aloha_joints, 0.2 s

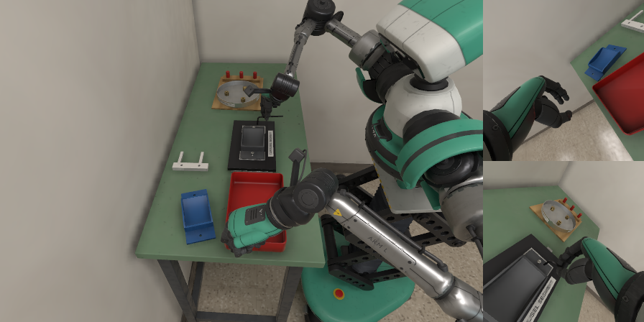R joints 126 44 -116 125 81 -109 152, 426 -216 91, 5 -5 -100, 22 -97 6, 0, tips 15 38 124, 23 54 125, 7 53 126, -10 43 56, -22 41 51. L joints 49 89 -23 125 77 -74 37, 464 332 168, 0 1 -100, -100 1 0, 21, tips 15 -29 124, 24 -65 125, 6 -64 125, -10 -40 66, -22 -39 60. Torso joints 212. Base. Camera 448 622 695, 6 -70 -71, -100 -7 -2
[0.849, 1.559, -0.402, 2.185, 1.347, -1.284, 0.640, 0.22, 0.015, -0.029, 0.124, 0.024, -0.065, 0.125, 0.006, -0.064, 0.125, -0.010, -0.040, 0.066, -0.022, -0.039, 0.060, 2.191, 0.766, -2.032, 2.175, 1.413, -1.899, 2.650, 0.00, 0.015, 0.038, 0.124, 0.023, 0.054, 0.125, 0.007, 0.053, 0.126, -0.010, 0.043, 0.056, -0.022, 0.041, 0.051, 0.212, 0.000, 0.000, 0.000]

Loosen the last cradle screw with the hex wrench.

[0.850, 1.555, -0.402, 2.185, 1.345, -1.288, 0.640, 0.22, 0.015, -0.029, 0.124, 0.024, -0.064, 0.125, 0.006, -0.065, 0.125, -0.010, -0.040, 0.066, -0.022, -0.039, 0.060, 2.176, 0.778, -2.038, 2.142, 1.398, -1.871, 2.600, 0.00, 0.017, 0.054, 0.118, 0.022, 0.047, 0.123, 0.006, 0.046, 0.122, -0.010, 0.043, 0.056, -0.022, 0.041, 0.051, 0.212, 0.000, 0.000, 0.000]
